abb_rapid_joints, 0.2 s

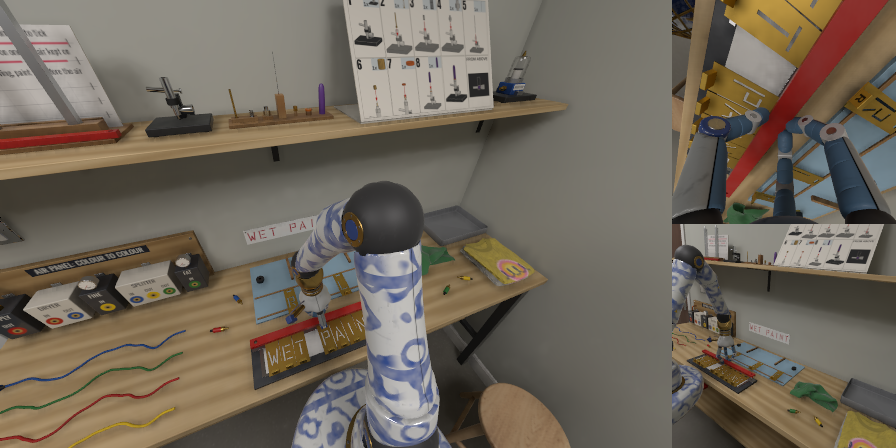R joints 8 20 20 129 -19 35 25, 399 36 901, -1 -8 -100, 100 2 -1, 17, tips 0 -27 147, 6 8 145, -10 8 143. Torso joints 541. Base. Camera 21 121 1577, 73 -27 -62, -35 -94 0
MoveAbsJ [8.3,20.1,19.6,129.1,-19.5,35.0,25.4], vmax, fine, tool0;
g_MoveTo 17.2;
Set_thumb [0.0,-27.2,146.7];
Set_index [6.1,7.5,144.5];
Set_middle [-10.4,7.8,142.9];
Set_torso [540.5];
Set_base [0.0,0.0,0.0];

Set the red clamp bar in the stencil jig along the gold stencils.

MoveAbsJ [7.9,20.7,19.2,129.2,-20.0,34.3,25.9], vmax, fine, tool0;
g_MoveTo 2.3;
Set_thumb [0.0,-13.8,141.8];
Set_index [3.6,-5.0,140.2];
Set_middle [-10.9,3.8,142.0];
Set_base [-0.1,0.0,0.0];
